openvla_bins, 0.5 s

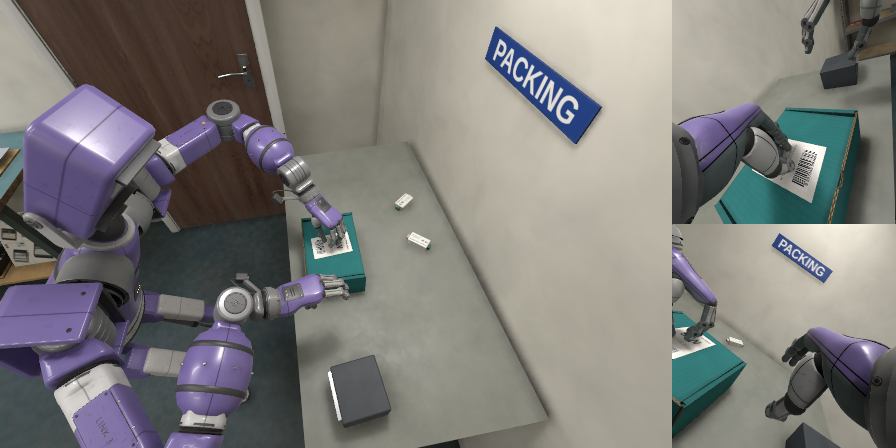R -22 170 724, 51 39 77, 79 -56 -24, 70, tips 15 4 124, 21 89 125, 4 90 125, -13 90 122. L -24 50 904, 7 74 66, -82 -34 46, 12, tips 15 -33 125, 21 -60 126, 4 -61 126, -13 -61 122. Base. Camera 848, -4 -62 -78

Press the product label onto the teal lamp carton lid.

128 128 128 128 128 128 185 128 128 128 128 128 128 128 128 128 128 128 128 122 134 135 128 128 128 33 128 128 128 128 128 128 128 128 128 128 128 128 128 128 128
